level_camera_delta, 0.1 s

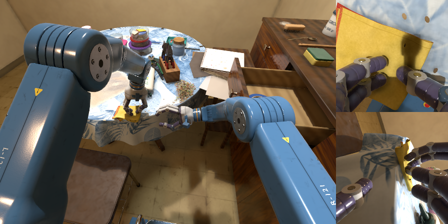R -34 551 456, -98 21 5, -19 -94 28, 45, tips 0 -32 145, 12 31 146, -12 31 146. L -155 540 491, -22 98 -4, 95 22 23, 10, tips 0 13 144, 12 -14 146, -12 -13 147. Head 9 47. Camera 1320, 0 74 67, 100 0 0

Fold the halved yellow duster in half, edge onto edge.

R500500501500500500501t500500500i500500500m500500500 L497503499500500496516t500513502i500496500m500495500 E499500
